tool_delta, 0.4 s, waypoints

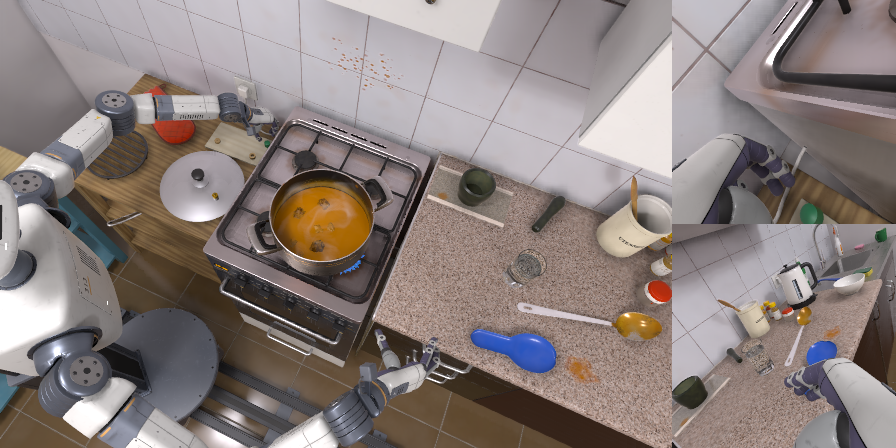R 192 924 191, 14 50 85, 99 0 -17, 96, tips 15 -12 123, 21 106 124, 4 106 125, -13 107 122, -28 104 102. L -196 1255 980, 0 100 0, -81 0 -58, 35, tips 15 -22 124, 24 -72 125, 7 -72 125, -10 -40 66, -21 -39 59. Base. Camera 1326, 4 89 45, 100 -5 0

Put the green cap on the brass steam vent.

R499500500t500500500i500500500m500500500r500500500 L501500545500500500501t500500500i500500500m500500500r500500501l500500500 B500500500
